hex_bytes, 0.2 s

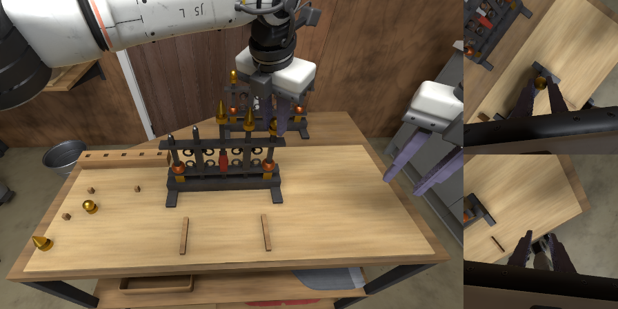R 314 311 236, -1 100 0, 79 1 -61, 38. L 97 299 380, 19 96 20, 74 0 -68, 26. Base. Head -3 46. Camera 531, 0 72 70, 100 0 0

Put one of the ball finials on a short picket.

800800800800800800B49800800800800800800B49800800800800800
